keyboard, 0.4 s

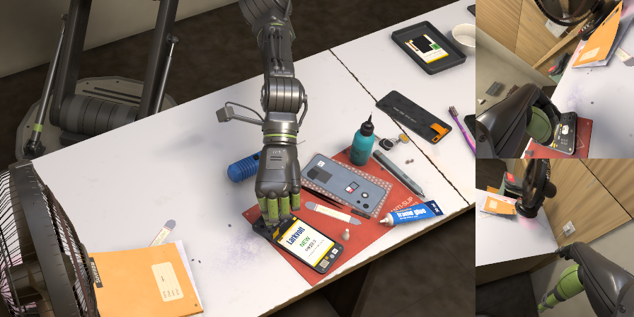R -380 762 1020, 0 100 0, -24 0 -97, 96, tips 15 -12 123, 21 106 124, 4 106 125, -13 107 122, -28 104 102. L 121 1027 744, 12 93 -33, 18 31 93, 0, tips 21 -44 80, 17 -47 124, 6 -43 75, -10 -40 66, -22 -39 60. Camera 1065, 5 76 65, 100 -6 0

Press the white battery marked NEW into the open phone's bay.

L> d19 s6
